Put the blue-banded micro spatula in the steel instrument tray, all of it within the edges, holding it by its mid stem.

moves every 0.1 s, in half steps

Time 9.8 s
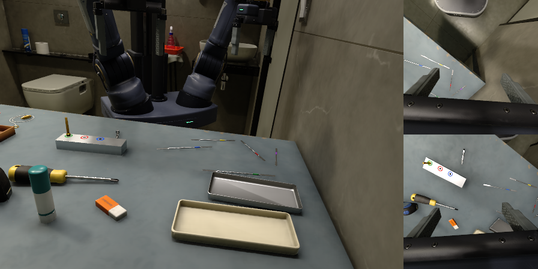C525 R467523394500600500587500549110e420474456 L541524451500600500587500549110e540470529

R499498502500500500493 L499498502
R509506504500494500500
R524518510499482497481
R540534515497470496500
R549544517497460496485
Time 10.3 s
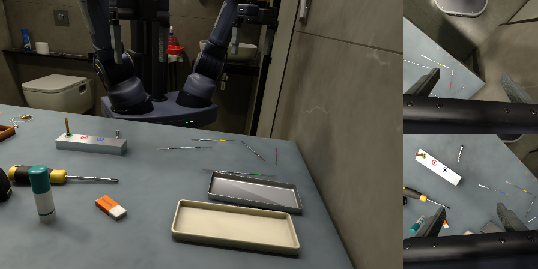C525 R473528396501600499578499562084e420474455 L541524451500600500587500549110e540470529

R557558519498452495500
R558566517498450495485
R556572518496448494500
R554574517497448492485
R548578516497446492500
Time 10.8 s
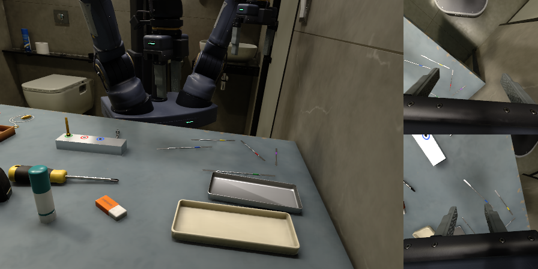C525 R488547400507600500541497591048e424476451 L541524451500600500587500549110e540470529

R544582515496446494488
R538582514496448494500
R534586512497446492500
R526582510499450493500
R516574508498456495500
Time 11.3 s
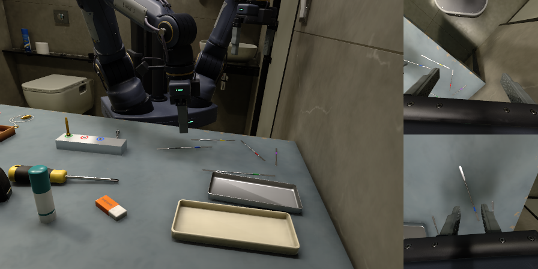C525 R497569402512599503494498600036e428482442 L541524451500600500587500549110e540470529

R509558504497464496500
R505544503497474496500
R501524503499486497500
R499510502498494499500
hold
